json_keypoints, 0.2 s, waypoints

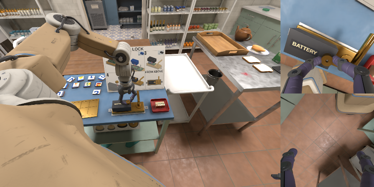R 458 -364 946, 0 0 -100, 0 100 0, 126, tips 0 -74 146, 0 74 147. L 335 388 940, 0 0 -100, 97 -26 0, 19, tips 0 18 145, 0 -18 146. Base. Head 42 48. Camera 73 54 1477, 50 45 -74, 67 -74 0
{"right": {"points": [457.8, -364.4, 1066.4, 457.6, -437.5, 946.4, 457.6, -291.4, 946.4], "thumb": [0.0, -74.4, 146.1], "index": [0.0, 73.6, 146.7]}, "left": {"points": [335.4, 388.0, 1059.6, 354.2, 383.2, 939.6, 316.4, 393.3, 939.6], "thumb": [0.0, 17.9, 145.4], "index": [0.0, -17.8, 146.2]}, "base": [0.0, 0.0, 0.000], "head": [0.734, 0.836]}

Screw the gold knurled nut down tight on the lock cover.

{"right": {"points": [457.4, -364.4, 1066.7, 457.4, -437.3, 946.6, 457.4, -291.2, 946.7]}, "left": {"points": [335.5, 387.7, 1060.8, 340.8, 376.6, 940.8, 330.3, 399.4, 940.8], "thumb": [0.0, 5.4, 140.6], "index": [0.0, 0.0, 138.5]}, "base": [0.3, -0.2, -0.001], "head": [0.731, 0.837]}
